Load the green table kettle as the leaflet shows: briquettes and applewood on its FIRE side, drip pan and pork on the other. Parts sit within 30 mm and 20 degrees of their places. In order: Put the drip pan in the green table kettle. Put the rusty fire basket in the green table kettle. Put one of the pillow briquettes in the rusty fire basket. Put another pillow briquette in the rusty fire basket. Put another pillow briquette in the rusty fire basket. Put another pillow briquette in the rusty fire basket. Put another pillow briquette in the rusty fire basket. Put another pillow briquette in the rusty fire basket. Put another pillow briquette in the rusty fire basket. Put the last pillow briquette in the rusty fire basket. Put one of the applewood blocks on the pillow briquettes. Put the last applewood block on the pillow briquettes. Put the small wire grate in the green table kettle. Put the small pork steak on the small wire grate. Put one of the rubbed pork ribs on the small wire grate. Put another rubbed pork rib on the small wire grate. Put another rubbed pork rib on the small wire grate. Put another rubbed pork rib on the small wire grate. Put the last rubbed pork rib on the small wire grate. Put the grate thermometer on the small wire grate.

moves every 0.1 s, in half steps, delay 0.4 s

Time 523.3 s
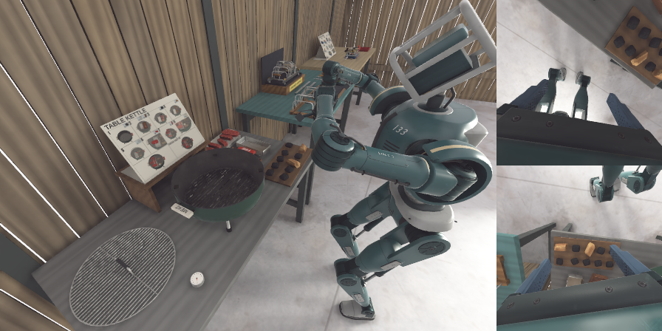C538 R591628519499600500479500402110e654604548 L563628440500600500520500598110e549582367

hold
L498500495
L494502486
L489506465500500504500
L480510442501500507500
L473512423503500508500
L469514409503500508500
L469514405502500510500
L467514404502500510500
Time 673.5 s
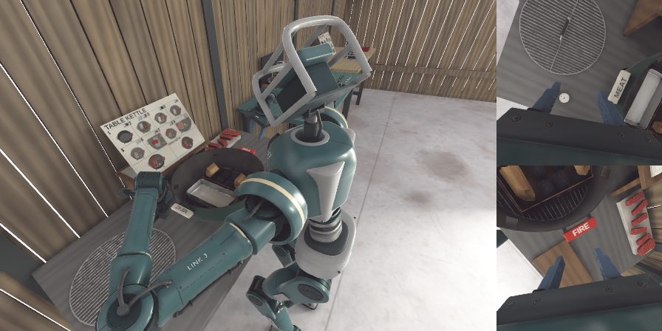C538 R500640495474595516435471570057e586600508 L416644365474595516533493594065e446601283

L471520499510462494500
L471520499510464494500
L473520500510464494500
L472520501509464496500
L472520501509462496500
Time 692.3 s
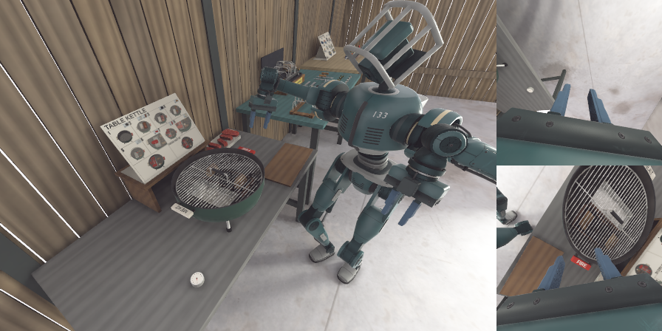C538 R504617470475595483409471470057e526593549 L589619343474595482555500417034e666597329

B487487525
B490491518
B494494512
B497497506
hold
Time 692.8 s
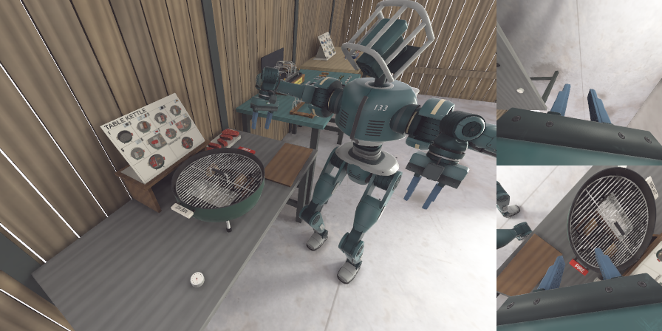C538 R506618467477595480414471458057e516593548 L608619354477595479567500425034e688597352

hold
hold
hold
hold
R500506500e500506500 L500506500e500506500
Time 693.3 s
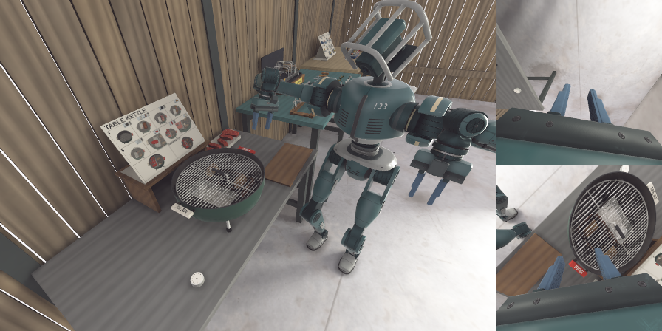C538 R507618467478595479416471455057e514593548 L612619356477595478569500427034e693597359

R500520500e500520500 L500520500e500520500
R500536500e500534500 L500536500e500534500
R500546500e501542503 L500546500e502542501
R500552500e501546503 L500552500e504546502
R500548500e500546500 L500548500e502544501
R500544500e500542500 L500544500e500542500
R500538500e500538500 L500536500e500538500
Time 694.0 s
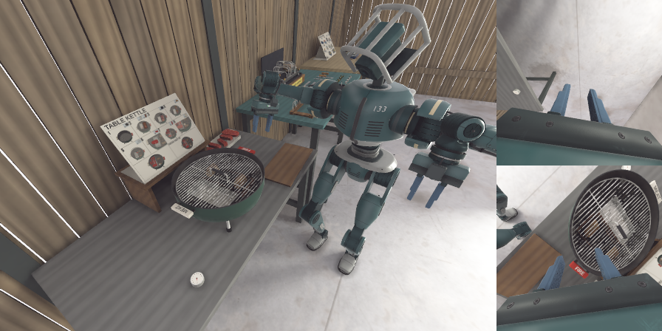C538 R507622467478595479416471455057e514597548 L612624356478595478569500427034e693601359

R500534500e500536500 L500534500e500536500
R500536500e500538500 L500536500e500538500
R500540500e500540500 L500540500e500542500
R500538500e500540500 L500538500e498540499
R500528500e499536497 L500528500e496536498
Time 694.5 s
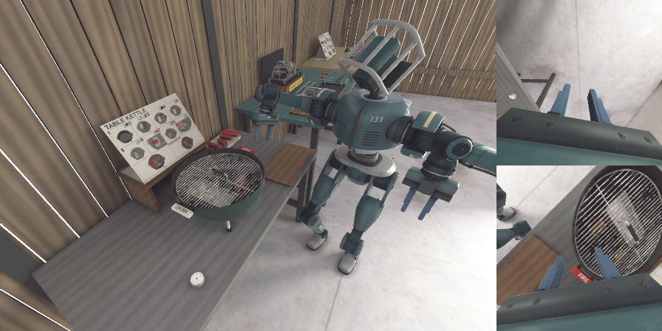C538 R507634467478595479416471455057e514609549 L612636356477595478569500427034e694612359

R500514500e499522497 L500514500e496522498
hold
L500500500
hold
hold
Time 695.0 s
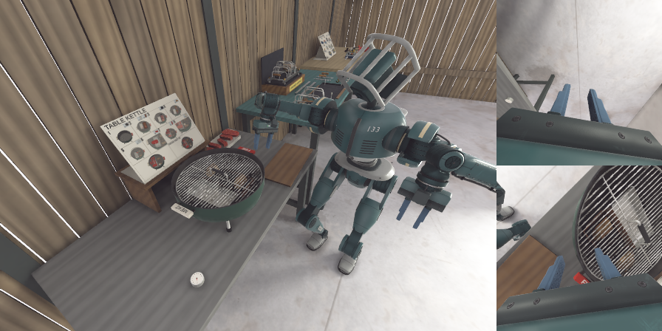C538 R507644467478595479416471455057e514619548 L612645356477595478569500427034e693622359

R497504510502500501529
R491508525502498501500
R483514550506496501500
R474522572508494502500
R469528590510492503500
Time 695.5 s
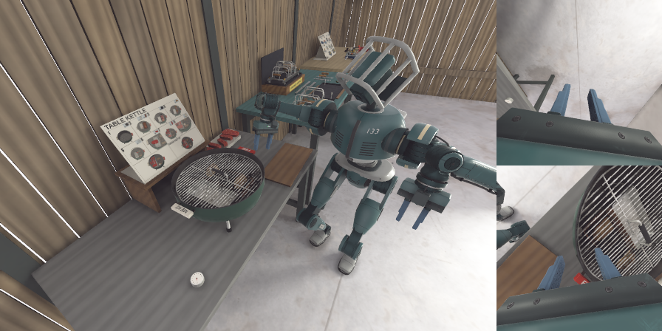C538 R507644467478595479416471455057e514620548 L612646356477595478569500427034e693623359

R466530600512492504500
R463530605514492503500
R463530605514492503500
R463530605512492502500
R463530605512492502500e560522545
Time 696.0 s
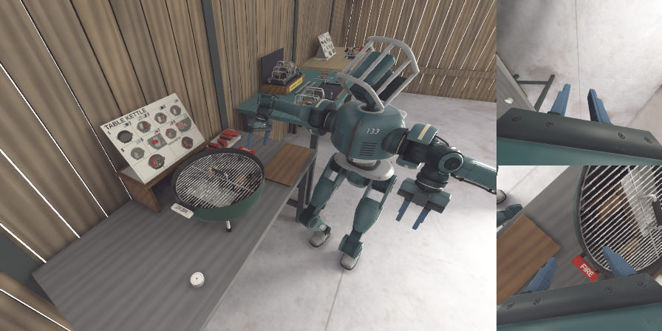C538 R501649484477596484419472449086e521625560 L612646356477595478569500427034e693623359

R463532605512492502500e558524540
R463532605512492502500e553520532
R463530605514492503500
R463530605514492503500
R463530605514492503500
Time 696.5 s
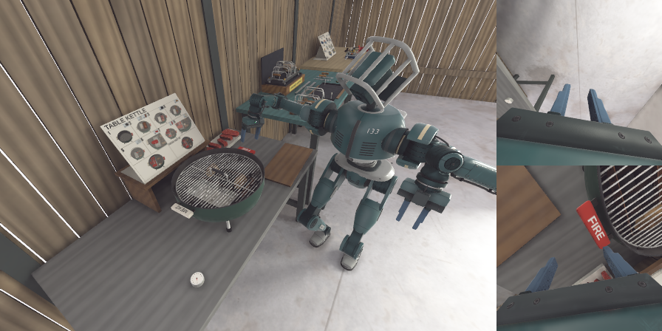C538 R491657512476597494423477440086e537631576 L612646356477595478569500427034e693623359

R463532605512492502500e534506513
R463530605512492502500e527510509
R461530604512492502500
R462530607515492501500
R463528605515492501500
